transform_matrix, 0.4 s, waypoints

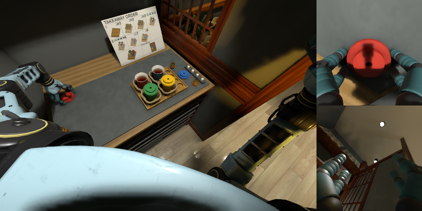R 369 -227 1410, 10 33 94, 4 -94 33, 85, tips 18 -50 131, 19 50 131, -19 50 131, -19 -50 131. L 332 709 873, 0 0 -100, -100 -8 0, 77, tips 18 45 131, 19 -48 131, -19 -47 131, -19 46 131. Base. Head 17 60. Camera 116 22 1472, 48 15 -87, 29 -96 0
right matrix: -0.995 0.039 0.096 0.369 -0.005 -0.943 0.332 -0.227 0.103 0.330 0.938 1.410; gripper: 0.085; thumb: 0.018 -0.050 0.131; index: 0.019 0.050 0.131; middle: -0.019 0.050 0.131; ring: -0.019 -0.050 0.131
left matrix: 0.079 -0.997 0.001 0.332 -0.997 -0.079 -0.002 0.709 0.003 -0.001 -1.000 0.873; gripper: 0.077; thumb: 0.018 0.045 0.131; index: 0.019 -0.048 0.131; middle: -0.019 -0.047 0.131; ring: -0.019 0.046 0.131
base: 0.000 0.000 0.000
head: 0.299 1.048

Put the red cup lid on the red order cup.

right matrix: -0.995 0.039 0.096 0.369 -0.005 -0.943 0.331 -0.227 0.104 0.329 0.939 1.410; index: 0.019 0.051 0.131
left matrix: 0.080 -0.997 -0.001 0.332 -0.997 -0.080 -0.002 0.709 0.002 0.001 -1.000 0.873; gripper: 0.059; thumb: 0.018 0.036 0.131; index: 0.019 -0.036 0.131; middle: -0.019 -0.034 0.131; ring: -0.019 0.034 0.131
